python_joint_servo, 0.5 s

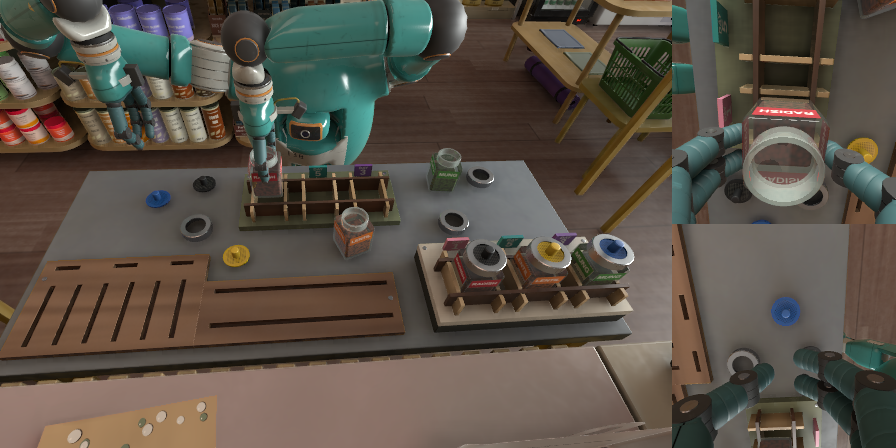R joints 132 103 -71 118 125 -111 -127, 344 -328 182, 0 1 -100, -100 2 0, 15, tips 0 -17 145, 12 16 146, -12 16 147. L joints 146 30 -85 87 -54 87 85, 376 -102 134, -1 0 -100, 100 -2 -1, 55, tips 0 36 145, 12 -36 147, -12 -36 147. Torso joints 417. Base. Camera 916 -33 595, -63 9 -77, 10 99 4
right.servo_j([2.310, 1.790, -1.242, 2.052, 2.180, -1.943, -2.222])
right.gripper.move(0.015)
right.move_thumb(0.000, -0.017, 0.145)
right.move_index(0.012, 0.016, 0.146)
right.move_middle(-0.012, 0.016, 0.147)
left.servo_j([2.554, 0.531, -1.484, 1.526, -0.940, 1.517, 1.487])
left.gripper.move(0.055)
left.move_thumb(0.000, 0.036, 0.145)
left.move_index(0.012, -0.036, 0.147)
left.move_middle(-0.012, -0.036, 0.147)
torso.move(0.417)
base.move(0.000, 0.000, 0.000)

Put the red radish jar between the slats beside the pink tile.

right.move_middle(-0.012, 0.015, 0.146)
left.servo_j([2.547, 0.530, -1.486, 1.537, -0.948, 1.502, 1.493])
left.gripper.move(0.040)
left.move_thumb(0.000, 0.002, 0.133)
left.move_index(0.012, -0.008, 0.139)
left.move_middle(-0.012, -0.008, 0.139)
